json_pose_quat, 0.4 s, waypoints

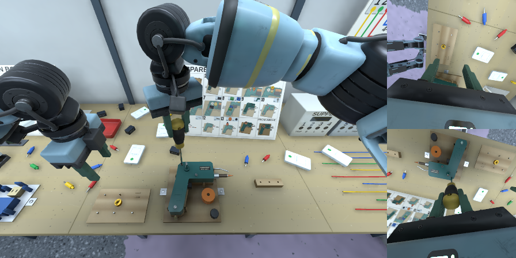R 461 39 236, 0 -1 -100, -42 91 0, 31. L 397 236 177, 0 0 -100, 100 0 0, 57. Base. Head 0 45. Camera 200 -1 499, 71 0 -71, 0 -100 0
{"right": {"position": [0.461, 0.039, 0.236], "rotation": [0.003, 0.215, -0.976, 0.002], "gripper": 0.031}, "left": {"position": [0.397, 0.236, 0.177], "rotation": [0.002, -0.707, -0.707, 0.002], "gripper": 0.057}, "base": [0.000, 0.000, 0.000], "head": [-0.002, 0.786]}

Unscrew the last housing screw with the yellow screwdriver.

{"right": {"position": [0.462, 0.039, 0.240], "rotation": [0.006, 0.417, -0.909, -0.001], "gripper": 0.000}, "head": [-0.001, 0.784]}
